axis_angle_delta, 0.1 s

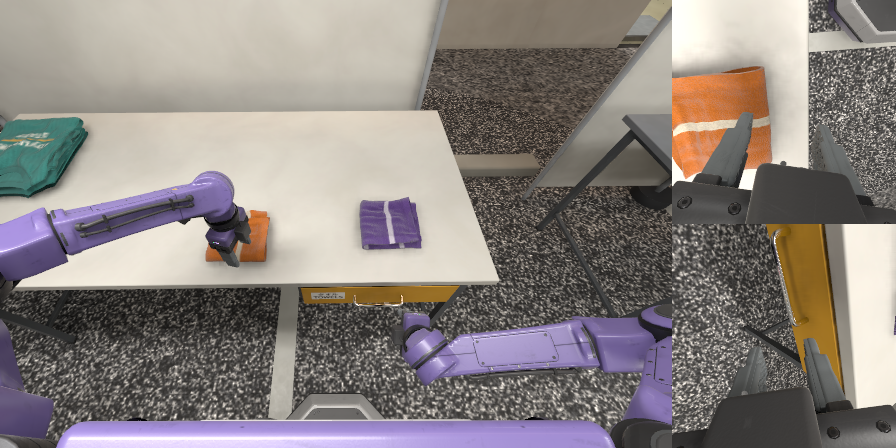R 342 -167 800, 54 0 -84, 84 -5 54, 38. L 492 242 892, -2 2 -100, -97 24 3, 59. Base. Head 0 54. Camera 123 0 1523, 58 0 -81, 0 -100 0

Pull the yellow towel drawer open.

right position: 0.8 1.7 -2.4; rotation: -0.10 -0.98 0.20 5.1; gripper: 3.4
left position: 1.0 2.2 -0.4; rotation: 0.00 -0.08 1.00 6.0
base: 0.0 0.0 0.0
head: -0.1 0.0
